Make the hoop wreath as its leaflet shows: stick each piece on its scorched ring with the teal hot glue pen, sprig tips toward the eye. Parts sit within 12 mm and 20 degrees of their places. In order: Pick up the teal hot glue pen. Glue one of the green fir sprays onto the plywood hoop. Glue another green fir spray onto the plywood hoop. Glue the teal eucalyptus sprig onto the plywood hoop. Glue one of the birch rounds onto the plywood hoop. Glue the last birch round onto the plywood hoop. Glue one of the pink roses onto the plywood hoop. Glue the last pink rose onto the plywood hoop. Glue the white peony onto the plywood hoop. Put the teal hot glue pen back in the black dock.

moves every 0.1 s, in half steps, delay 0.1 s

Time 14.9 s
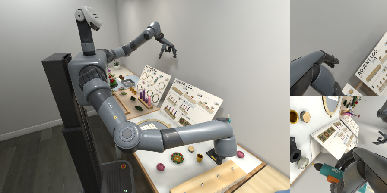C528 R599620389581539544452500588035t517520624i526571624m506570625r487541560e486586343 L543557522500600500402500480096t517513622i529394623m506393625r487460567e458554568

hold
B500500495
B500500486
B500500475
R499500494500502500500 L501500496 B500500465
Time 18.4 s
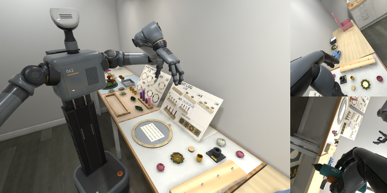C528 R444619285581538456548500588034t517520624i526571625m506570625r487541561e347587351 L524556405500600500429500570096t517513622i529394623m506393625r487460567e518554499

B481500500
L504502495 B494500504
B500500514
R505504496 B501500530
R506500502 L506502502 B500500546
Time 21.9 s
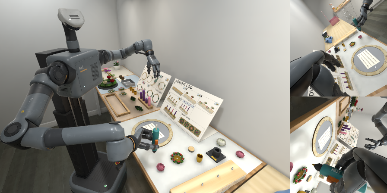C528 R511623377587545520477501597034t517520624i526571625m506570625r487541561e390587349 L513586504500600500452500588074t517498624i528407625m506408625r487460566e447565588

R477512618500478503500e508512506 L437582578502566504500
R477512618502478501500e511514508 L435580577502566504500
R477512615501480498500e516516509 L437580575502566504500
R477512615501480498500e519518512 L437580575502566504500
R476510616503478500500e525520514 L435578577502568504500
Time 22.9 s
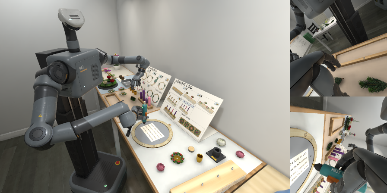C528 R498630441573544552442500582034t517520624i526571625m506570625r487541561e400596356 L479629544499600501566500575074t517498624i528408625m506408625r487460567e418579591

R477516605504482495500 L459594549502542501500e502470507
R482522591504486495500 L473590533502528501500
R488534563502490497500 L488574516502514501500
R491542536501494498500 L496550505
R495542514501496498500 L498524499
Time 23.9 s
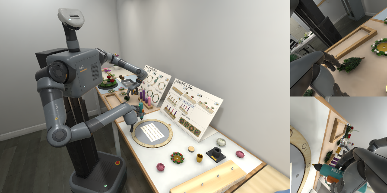C528 R493642466567539563431500573034t517520624i526571625m506570625r487541561e408608368 L471653553498600502584500554074t517498624i528408625m506408625r487460567e418574593

R503498500 L487492500498506499500
R507496500 L472484501498514499500
L453488503498522499500
L443496503498528499500
L450508503498524499500
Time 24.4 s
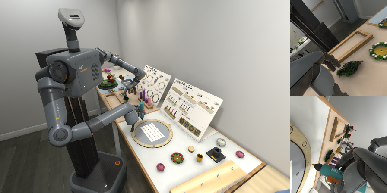C528 R494642466567539563431500573034t517520624i526571625m506570625r487541561e409607369 L464651554500600501590500544074t517498624i528408625m506408625r487460567e414571593

R500498500 L466516502500516500500
L484514501499508502500
hold
L500500500
hold
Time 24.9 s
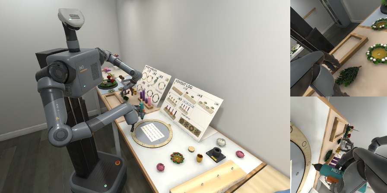C528 R494642466567539563431500573034t517520624i526571625m506570625r487541561e409607369 L458654554500600499594500534074t517498624i528408625m506408625r487460567e411569594

hold
hold
Rt501511498i500495499m500495498 L486514505501498498500t500499500
Rt502520495i499491498m500491497 L475528506501496498500t500493500i500503500m500504500r500500499
Rt502527492i499487497m500487495r500501498 L479536504500496500500t500498500i500502500m500502500r500500501
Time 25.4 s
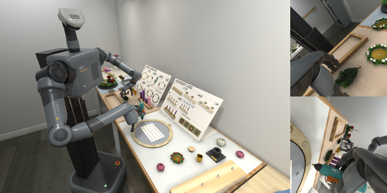C528 R494642466567539563431500573033t517521624i526571625m506570625r487541561e409607369 L456656555500600500594500535073t517498624i528408625m506408625r487460567e410569594

Ri499487497 L492538501t500495500i500502500m500503500r500500501
Rt502524493i499486497m500487496r500501497 L500524500t500486499i499508500m500507499r500500498
Lt500497500i500502500m500502500r500500499
Rm500488496r500501498 L500502500t500505500
Lt500509500m500498501r500500501
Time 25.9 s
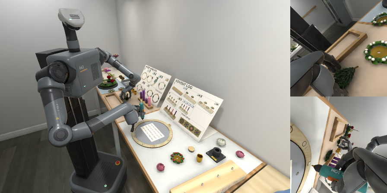C528 R494642466567539563431500573025t517525623i525568625m506566624r487542558e409607369 L454662555500600500593500536058t517488623i527414625m506413624r487460566e409572593

Lt500505500m500499500
hold
Lm500498500
hold
Rt502521494i499490497m500491496 Lt500496500i500503500m500502500
Rt501515496i500493498m500493498 Lt500491500i499508500m500509500
R500496500t501512498i500495499m500495499 Lt500488500i499512500m500512500
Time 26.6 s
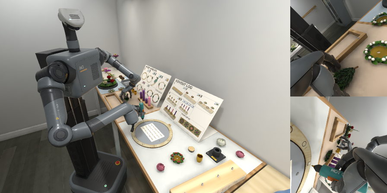C528 R494642466567539563431500573026t517525623i525568625m506566624r486543557e409607369 L454662555500600500593500536065t517495624i527413625m506413625r487460566e409572593

R500494500t501509498i500495499m500496499 Lt500498500i500501500m500501500
R500492500t501508498i500496499m500496498 Lt500497500i500498500m500499499r500500498
R501480498t500508498m500496498 Lm500500499r500500497
R504468495t500508499i500496499m500496499 Lt500495500i500502500m500504500r500500497
R516468482t500508499m500497499r500499501 Li500502500r500500497
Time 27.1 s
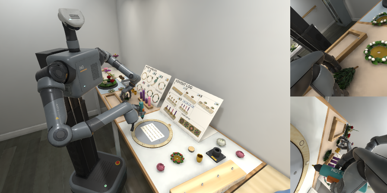C528 R494640466567539563431500573033t517520623i526570625m506569625r486543557e409607368 L454662555500600500593500536055t517489624i527418625m506416624r487460565e409572593

R531474465t500508499i500496499e516484489 Lm500504500r500499498
R552482444i500497499r500499502e522482491
R565486429t500508499e528484496 L500496500
R568488426t501507499i500497500r500499502 L500480500
R564486431 L498460499
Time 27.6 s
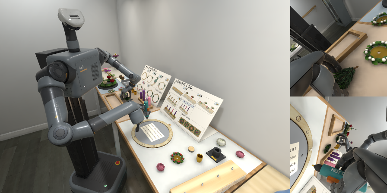C528 R504633455567539563431500573034t516520624i526570625m506569625r487542559e413603366 L454662555500600500593500536054t517488624i527420625m506417625r487459562e409572593

R551486445 L498450499
R536488462t500507499r500500501 L498450499
R517494480499502502500 L500468500
R505498494m500497499 Le503488502
R500500500
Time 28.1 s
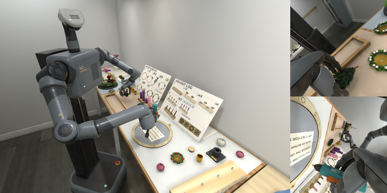C528 R516630442567539563431500573034t517520624i526571625m506569625r487541560e420600367 L454651555500600500593500536054t517488624i527420625m506417625r487459562e406567594

hold
L501498498500498500500
L506492485500492500500
L515488466500482500500
L527492443500468500500
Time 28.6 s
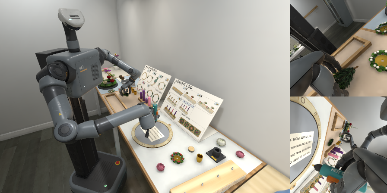C528 R516631442567540563432500573034t517520624i526571625m506570625r487541561e420600367 L455650554500600500592500538054t517488624i527420625m506417625r487459562e407567594

L538498421500456500500
L547504403500446500500
L552506389498438499500
L555504386498436499500
L556502385498434499500
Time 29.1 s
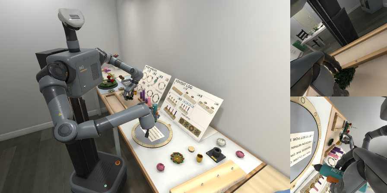C528 R516631442567540563432500573034t517520624i526571625m506570625r487541561e419600367 L466650532500600501568500573053t517488624i527420625m506417625r487459562e414577592

L557502383500434497500
L556502382500434497500
L556498382497434498500e529570461
L557498383497434498500e528580449
L557498383498434496500e528584436
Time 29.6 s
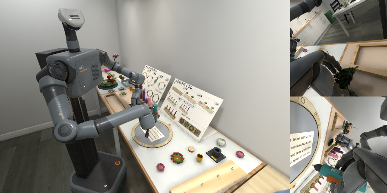C528 R516631442567540563432500573034t517520624i526571625m506570625r487541561e419600367 L481650501499600501515499599053t517488624i527420625m506417625r487459562e424592585

L556498385498436496500e528584421
L548500396498442496500e522578417
L540506413500450497500e515568416
L528518439500466497500
L516526462500480497500
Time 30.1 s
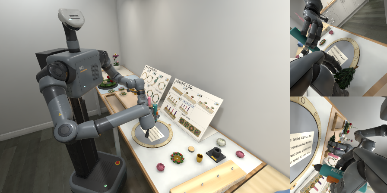C528 R516631442567540563432500573034t517520624i526571625m506570625r487541561e419600367 L494650473499600501462499592053t517488624i527420625m506417625r487459562e432613565

L506520485500490497500
L502508497
hold
hold
L501512496
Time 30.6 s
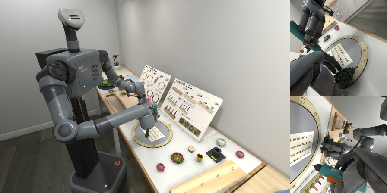C528 R516631442567540563432500573034t517520624i526571625m506570625r487541561e419600367 L497654468500600500453500588053t517488624i527420625m506417625r487459562e432617559

L502524491
L500526493
L501522498
L499514502
hold
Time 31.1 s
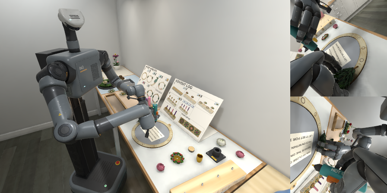C528 R516631442567540563432500573034t517520624i526571625m506570625r487541561e419600367 L497659466500600500453500588053t517488624i527420625m506417625r487459562e431618558

hold
hold
R504494495500502500500 Lt499498500m500502500
R508490489500506500500 Lt500499500m500501500
R513492482499508502500 Lt500501500i500499500m500499500
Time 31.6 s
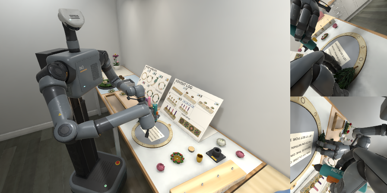C528 R517630442567540563432500573034t517520624i526571625m506570625r487541561e419600367 L497660466500600500453500588054t517489624i527420625m506417625r487459562e431618558

R515496476499512502500 Lt500502500i500498500m500498500
R521502471499514502500 Lt500503500i500497500m500497500
R525508466499518502500e496492492 Lt500503500i500496500m500497500
R531508458499522502500 Lt500508500i501490500m500492500r500500502
R536508452498524499500 L500498500m500494500r500501503
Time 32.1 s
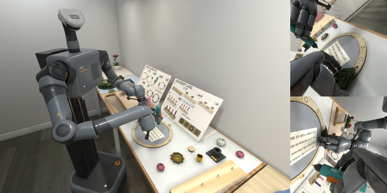C528 R522630435574541554441500581034t517520624i526571625m506570625r487541561e419599365 L497660467500600500453500588060t517491624i527417625m506413625r487459562e431618558

R533508452498524499500 L498484499r500501504
R532506457501524498500 L500466500500502500500
R530506460501522498500t499506499i500496499 L498450506500506500500
R526508465500518497500 L498442516500514500500r500500501
R519516474500514497500 L495452534500530500500
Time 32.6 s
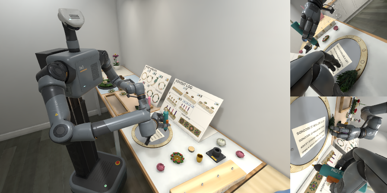C528 R531632422583541537460500591034t517520624i526571625m506570625r487541561e417599364 L497653467500600500455500589074t517498624i528409625m506408625r487460566e433617559

R511526486501508498500 L489470552500548500500
R505528494501504498500 L484484568500562503500e519444562
R504526495 L484490578500570503500e518442556
R502526497498502499500 L482496581499572502500e518444546
R498524499 L482498581499574502500e517450535
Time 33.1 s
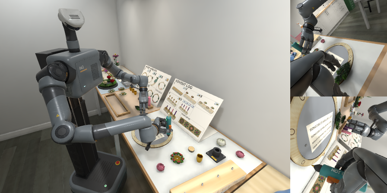C528 R535639418587539531466500594034t516519624i526570625m506569625r487541561e417602367 L494646482500600501499499600074t517498624i528408625m506407625r487460567e438604573

R497514500 L482502581500574503500
L484506578500572503500
L486514572500566503500
L489522562500556503500
L492532541502538501500
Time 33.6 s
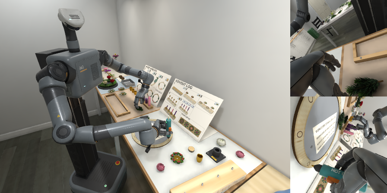C528 R535642418587539530467500594034t516519624i526570625m506569625r487541561e417603368 L489647502500600500560500580074t517499624i528408625m506407625r487460567e442593579

Rt501507499 L493536522502520501500
L496524509502508501500
hold
hold
hold
